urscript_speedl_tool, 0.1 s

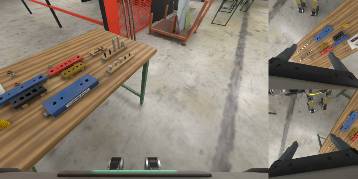R 150 -75 192, 0 100 0, -100 0 0, 110. L -186 -67 312, 0 100 0, -100 0 0, 110. Base. Head 0 52. Camera 1283, 0 79 62, 100 0 0

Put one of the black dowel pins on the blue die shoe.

speedl(in_tool([0.000, 0.000, 0.000, 0.00, 0.00, 0.00]), a=5) # right
rq_move(0) # right
speedl(in_tool([0.000, 0.000, 0.000, 0.00, 0.00, 0.00]), a=5) # left
rq_move(0) # left
set_base([0.059, -0.001, 0.21])
set_head([0.00, 0.00])
